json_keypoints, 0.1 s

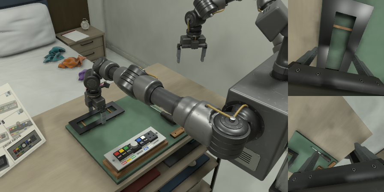R 510 -189 251, 0 0 -100, -62 -78 0, 110. L 713 257 38, 0 0 -100, -100 8 0, 105. Base. Camera -124 779 848, 57 -58 -59, -71 -70 0
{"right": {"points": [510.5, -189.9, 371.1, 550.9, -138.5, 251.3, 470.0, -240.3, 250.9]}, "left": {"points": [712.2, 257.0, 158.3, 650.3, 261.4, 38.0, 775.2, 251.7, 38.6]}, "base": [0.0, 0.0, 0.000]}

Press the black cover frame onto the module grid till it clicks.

{"left": {"points": [706.1, 258.0, 163.1, 649.0, 262.0, 42.8, 764.1, 253.1, 43.3]}, "base": [-0.1, 0.0, 0.000]}
